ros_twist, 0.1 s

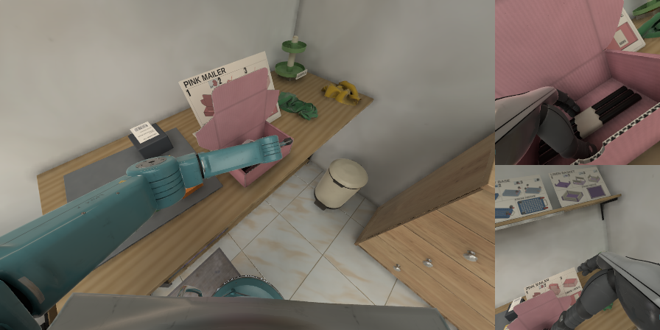R 609 -338 552, -7 82 -57, 100 9 0, 96, tips 15 -12 123, 21 106 124, 4 106 125. L 600 -11 19, 18 -14 -97, -72 -69 -3, 67, tips 15 -5 124, 21 -88 125, 4 -87 125. Base. Head 2 53. Camera 164 2 540, 61 2 -79, 3 -100 0

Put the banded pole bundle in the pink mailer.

right_twist: {linear: {x: 0.000, y: 0.000, z: 0.000}, angular: {x: 0.00, y: 0.00, z: 0.00}}
right_gripper: {position: 0.096}
right_thumb: {thumb_x: 0.000, thumb_y: 0.000, thumb_z: 0.000}
right_index: {index_x: 0.000, index_y: 0.000, index_z: 0.000}
right_middle: {middle_x: 0.000, middle_y: 0.000, middle_z: 0.000}
left_twist: {linear: {x: -0.001, y: 0.002, z: 0.039}, angular: {x: 0.00, y: 0.00, z: 0.00}}
left_gripper: {position: 0.071}
left_thumb: {thumb_x: -0.003, thumb_y: -0.016, thumb_z: 0.000}
left_index: {index_x: 0.000, index_y: 0.018, index_z: 0.005}
left_middle: {middle_x: 0.000, middle_y: 0.000, middle_z: 0.000}
cmd_vel: {linear: {x: 0.000, y: 0.000}, angular: {z: 0.00}}
head: {pan: 0.00, tilt: 0.00}
